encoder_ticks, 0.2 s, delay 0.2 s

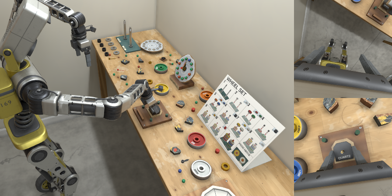R joints 81 39 -97 69 -111 60 52, 620 -288 58, 38 -10 -92, -24 -97 0, 55. L joints 151 2 -120 91 -26 77 63, 340 -33 363, 0 0 -100, 0 -100 0, 110. Torso joints 468. Base. Camera -73 -1111 1088, 46 59 -66, 80 -60 2
2968,2492,949,2835,783,2735,2636,55,3769,2075,684,3082,1748,2925,2759,110,468,0,0,2048

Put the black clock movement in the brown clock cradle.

2958,2488,948,2828,778,2725,2638,45,3769,2075,685,3082,1748,2925,2759,110,468,0,0,2048
